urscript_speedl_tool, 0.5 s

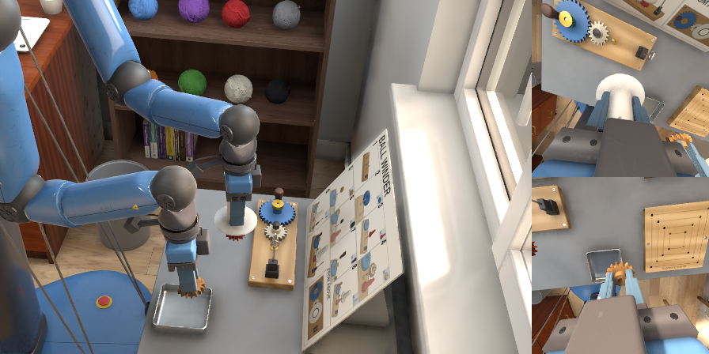R -88 958 810, 10 99 -3, 1 -3 -100, 21. L -8 953 991, 0 100 0, 12 0 -99, 38. Base. Camera 1124, 4 65 76, 100 -6 0

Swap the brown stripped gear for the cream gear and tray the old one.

speedl(in_tool([0.000, 0.000, 0.000, 0.00, 0.00, 0.00]), a=5) # right
rq_move(255) # right
speedl(in_tool([0.158, -0.056, -0.056, 0.01, 0.01, 0.03]), a=5) # left
rq_move(255) # left
set_base([0.000, 0.000, 0.000])
